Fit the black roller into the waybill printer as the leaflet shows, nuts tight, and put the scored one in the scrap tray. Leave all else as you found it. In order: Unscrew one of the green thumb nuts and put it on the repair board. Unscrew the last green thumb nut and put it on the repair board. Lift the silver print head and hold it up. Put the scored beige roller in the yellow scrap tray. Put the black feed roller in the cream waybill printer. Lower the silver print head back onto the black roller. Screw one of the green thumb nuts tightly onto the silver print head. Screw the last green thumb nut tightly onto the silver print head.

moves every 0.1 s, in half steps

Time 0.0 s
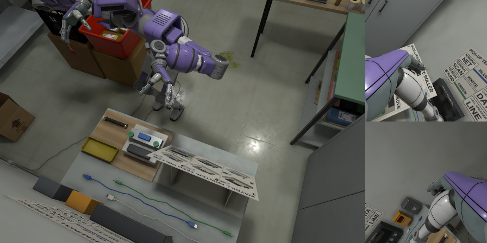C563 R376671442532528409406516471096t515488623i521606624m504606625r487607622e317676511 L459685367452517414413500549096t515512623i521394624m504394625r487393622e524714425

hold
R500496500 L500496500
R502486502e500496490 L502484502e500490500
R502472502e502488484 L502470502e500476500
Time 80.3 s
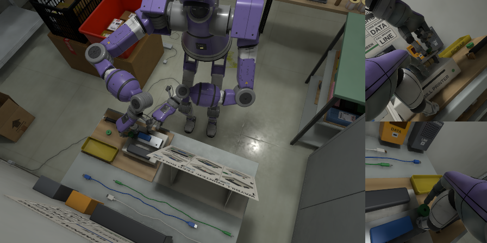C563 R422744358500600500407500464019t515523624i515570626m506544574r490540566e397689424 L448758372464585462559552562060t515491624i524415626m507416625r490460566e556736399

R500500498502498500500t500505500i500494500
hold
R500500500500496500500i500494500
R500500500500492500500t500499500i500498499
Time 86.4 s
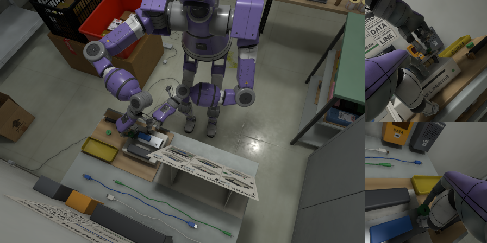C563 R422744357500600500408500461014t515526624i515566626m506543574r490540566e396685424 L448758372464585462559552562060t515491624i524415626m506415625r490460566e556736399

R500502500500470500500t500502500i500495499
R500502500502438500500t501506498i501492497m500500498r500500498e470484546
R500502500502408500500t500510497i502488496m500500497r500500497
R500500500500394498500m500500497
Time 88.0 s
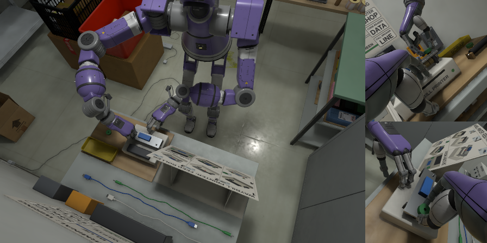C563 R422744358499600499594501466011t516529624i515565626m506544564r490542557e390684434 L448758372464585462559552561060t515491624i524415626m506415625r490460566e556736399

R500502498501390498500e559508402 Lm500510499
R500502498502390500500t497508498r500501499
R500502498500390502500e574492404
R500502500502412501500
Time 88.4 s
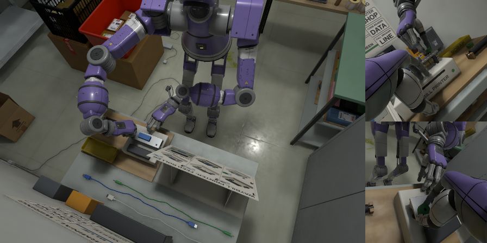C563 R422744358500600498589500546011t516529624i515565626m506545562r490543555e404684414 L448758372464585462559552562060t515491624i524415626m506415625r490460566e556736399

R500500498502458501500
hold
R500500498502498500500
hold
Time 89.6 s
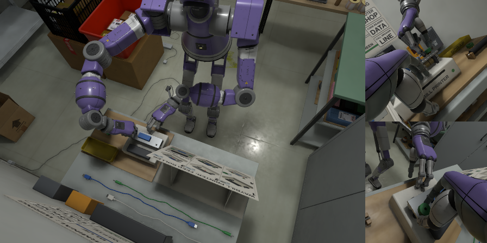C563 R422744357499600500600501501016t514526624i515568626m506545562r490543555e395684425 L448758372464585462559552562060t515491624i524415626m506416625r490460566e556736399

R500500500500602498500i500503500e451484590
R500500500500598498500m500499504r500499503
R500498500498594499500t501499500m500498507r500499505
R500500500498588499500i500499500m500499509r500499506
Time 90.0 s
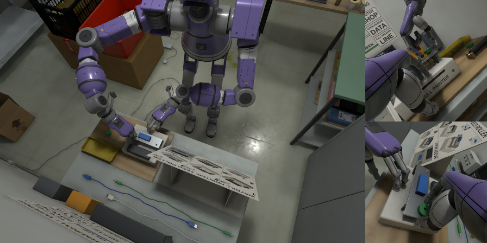C563 R422744358499600500575501434018t514524624i515571626m506543566r490542558e387680441 L448758372464585462559552562060t515491624i524415626m506416625r490460566e556736399

R500500500500578498500i500499500r500499505
R502500500500574498500m500500502r500499505
R502502500500572500500m500500502r500499504
R500502498500576500500m500500502r500499503
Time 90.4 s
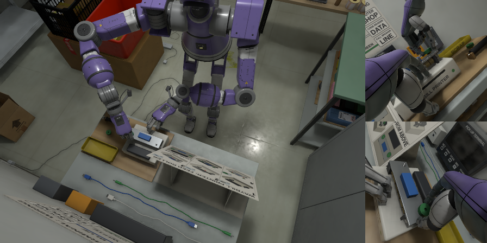C563 R422744358499600501528501404018t515524624i515571626m507543571r490541564e385678446 L448758372464585462559552562060t515491624i524415626m507416625r490460566e556736399

R500500498500576500500 Lm500510499
R499498496498584500500m500501502
R498502499498594500500
R500500498500602500500e524516437
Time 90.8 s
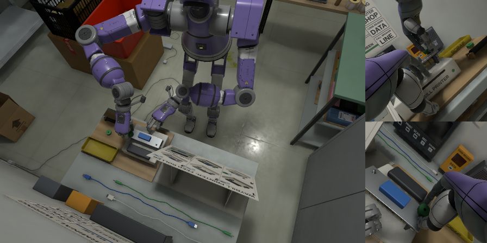C563 R422744358500600500467500406018t515524624i515571626m507543574r490540566e386681442 L448758372464585462559552562060t515491624i524415626m507416625r490460566e556736399

R500500498500602502500
R499502496500600502500e540512419
R500504498502598501500
R500500500502568501500
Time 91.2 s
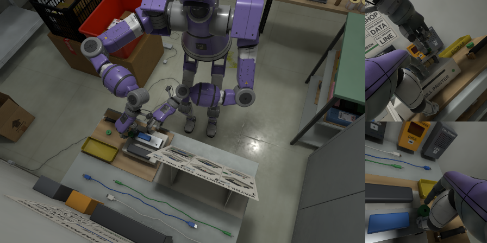C563 R422744357500600499412500452019t515524624i515571626m507544574r490540566e394684426 L448758372464585462559552562060t515491624i524415626m507416625r490460566e556736399

R500502502502528501500
Lm499509500
hold
Rt500501500i500497500
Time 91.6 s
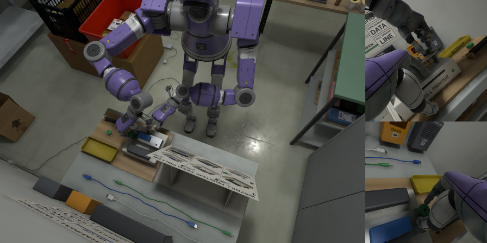C563 R422744358500600500407500464019t515524624i515571626m507544574r490540566e396685423 L448758372464585462559552562060t515491624i524415626m506416625r490460566e556736399

Rt500504500i500494500
R500500498502498500500i500494500
R500500498502496500500t500504500i501494500
R500500498500494500500t499500500i500498499
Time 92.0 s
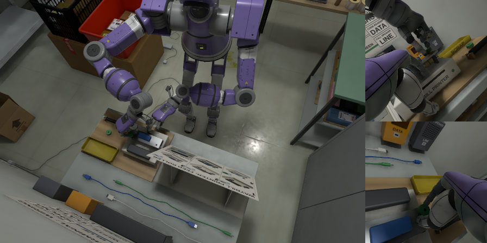C563 R422744358500600501408500462013t515526624i515566626m507544574r490540566e396685423 L448758372464585462559552561060t515491624i524415626m506416625r490460566e556736399

R500500500500488500500t500504499i501494498m500500499
R500500500500476500500t500509498i501490497m500500497r500500497
R500502500500446500500t501511497i502487497 Lm500509499
R500502500500412498500i502488497m500500497r500500497e460480567
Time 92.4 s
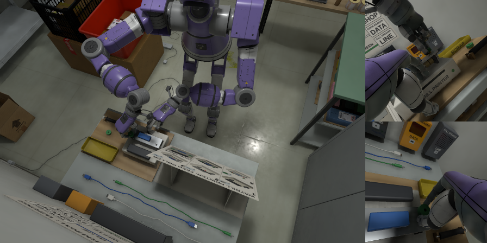C563 R422744358499600501423500436012t516528624i515565625m507544571r490540563e393684428 L448758372464585463559552561060t515491624i524415626m506416625r490460566e556736399

R500500500500392498500i502488497m500500497r500500497
R500500500500388500500m500500497
R500500500500396500500m500500497r500500497e476478563
R500502502500408498500m500500497r500500497
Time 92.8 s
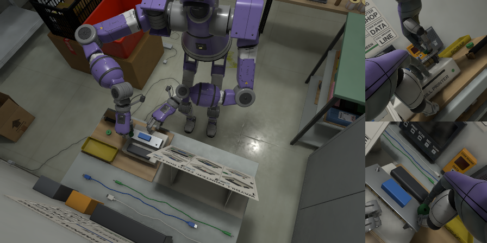C563 R422744358498600501491501400012t516528624i515565626m507544568r490540560e386680443 L448758372464585463559552562060t515491624i524415626m506416625r490460566e556736399

R500502500501416498500
R500502500501422498500t499510498m500500497r500501498e496484509
R498500500500426498500
R498500500500428498500m500500497r500501498 Lm500510500
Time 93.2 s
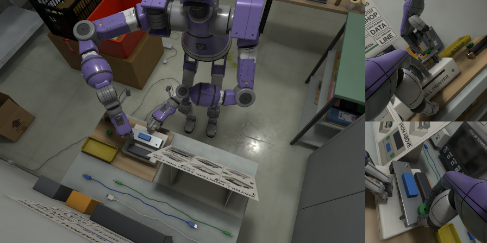C563 R422744358499600500546501411012t516528624i515565626m507544565r490541557e385677446 L448758372464585463559552562060t515491624i524415626m506415625r490460566e556736399

R498502500500426500500
R498502499500422500500e512510464
R500502498500414500500m500501499r499502499
R500502500502404500500
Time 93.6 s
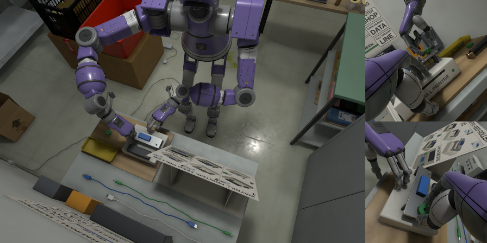C563 R422744358499600499588500453012t516528624i515565626m507545563r490543556e387679439 L448758372464585462559552562060t515491624i524415626m506415625r490460566e556736399

R500502500502394500500
R500502498502388500500e557510400
R500502500500388500500
R500502500500388502500
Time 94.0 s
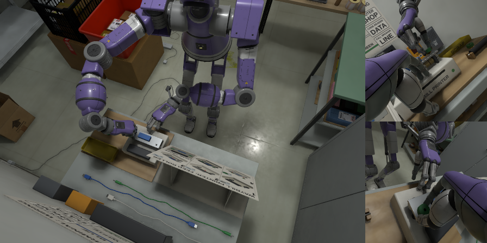C563 R422744358501600498595500533012t516528624i515565626m507545563r489543555e398682420 L448758372464585462559552562060t515491624i524415626m506415625r490460566e556736399

R500502498500404502500
R500502498502448501500
hold
hold
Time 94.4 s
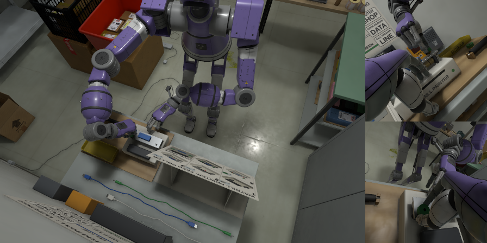C563 R422744358501600499579499562012t516528624i515564626m507545563r489543555e408683410 L448758372464585462559552562060t515491624i524415626m506415625r490460566e556736399

hold
hold
R498502499
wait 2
R498504499500510502500t499506498i501493498
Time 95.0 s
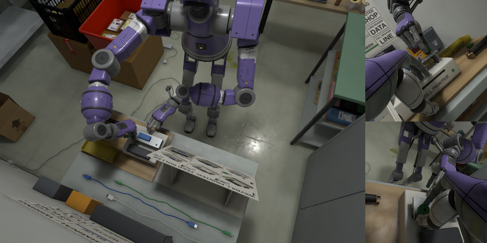C563 R422744358501600500579500562012t516528624i515565626m507545563r489543555e408683410 L448758372464585462559552562060t515491624i524415626m506415625r490460566e556736399

R498504499500524502500t500501500i500499500e483494516
R496502499498554500500t500499500i500501500
R498502499498584500500t501498500i500501500
R498502500500598498500t501498500i500501500e434496586 Lm499510500
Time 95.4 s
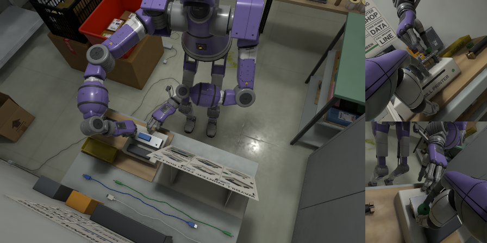C563 R422744358499600499596501528014t516527624i515567626m507545563r489543555e400683418 L448758372464585463559552562060t515491624i524415626m506415625r490460566e556736399

R498500500500600498500t500497500i500502500
R498500500500600498500t500497500i500503500
R500500498498600499500t500498500i500503499e458484584
R500500498498592499500m500499502r500499502
